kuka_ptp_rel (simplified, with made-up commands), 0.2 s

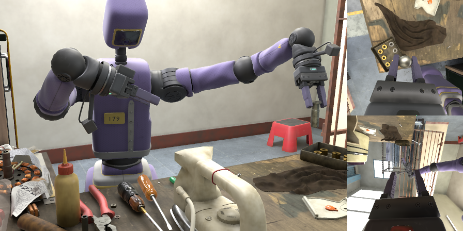R joints 101 7 -32 51 -78 94 116, 495 44 191, -14 89 -43, -95 -24 -18, 40. L joints -25 104 68 63 -84 86 -16, 439 467 161, 53 0 -85, -3 -100 -2, 27. Torso joints 84. Camera 1248 -45 339, -96 18 -23, 18 98 1

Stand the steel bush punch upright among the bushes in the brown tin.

L: PTP_REL {A1 -2.49, A2 -0.05, A3 -2.48, A4 -6.42, A5 -0.27, A6 -3.64, A7 0.42}
L: GRIP(0.0)
